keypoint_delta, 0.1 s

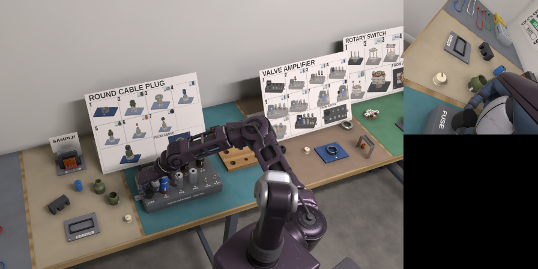R -138 1092 853, 1 100 1, -100 1 -4, 12, tips 11 21 105, 15 54 106, 6 38 58, -8 35 52, -18 33 47. Base. Camera 1162, 3 69 72, 100 -4 0

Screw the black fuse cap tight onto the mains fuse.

R500500500488499499513499500t504506498i499495498m500500500r500500500l501500499 B500500500
